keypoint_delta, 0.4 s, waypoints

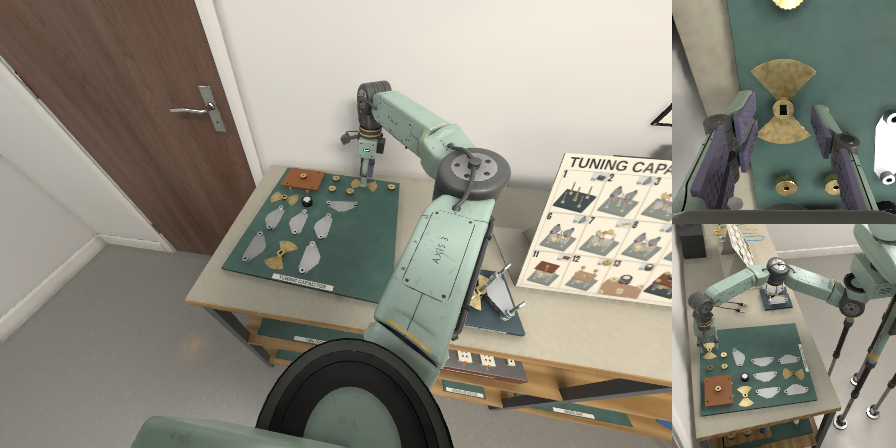R 98 451 625, 0 100 0, -25 0 -97, 48. Base. Camera 495, 0 74 67, 100 0 0

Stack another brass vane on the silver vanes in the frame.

R500515500497501487504501514 B500500500
